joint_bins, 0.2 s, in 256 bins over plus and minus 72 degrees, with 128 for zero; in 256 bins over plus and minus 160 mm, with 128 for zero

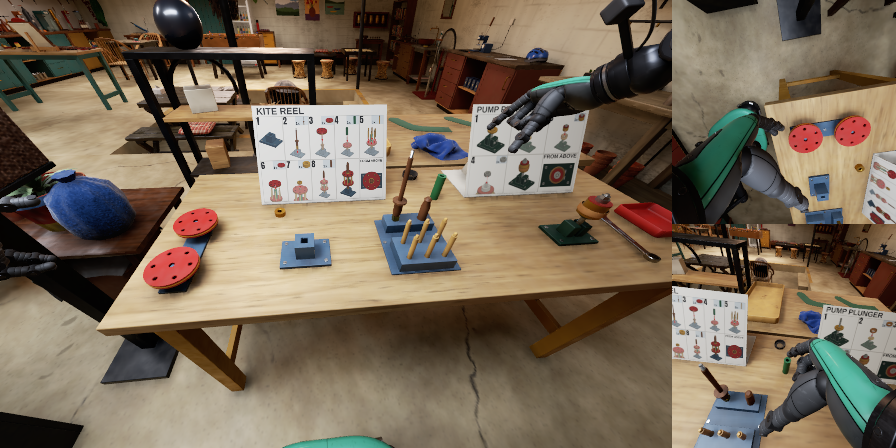R joints 87 72 -52 82 93 -69 31, 607 -396 1072, 11 50 -86, 98 -22 0, 72, tips 15 -12 123, 15 105 124, 6 44 75, -9 40 66, -21 39 60. L joints 39 109 -32 99 -48 73 -66, 454 433 990, 46 -79 -42, 22 -36 91, 96, tips 15 12 123, 23 -106 124, 6 -106 125, -10 -40 69, -22 -39 62. Torso joints 195. Base. Head -5 32. Camera 170 -8 1247, 73 -7 -68, -9 -100 2

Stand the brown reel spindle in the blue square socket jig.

128 128 128 128 128 128 128 191 128 128 128 128 128 128 128 128 128 128 128 128 128 128 128 128 128 128 128 128 128 128 255 128 128 128 128 128 128 128 128 128 128 128 127 129 128 127 128 128 128 128 128 128
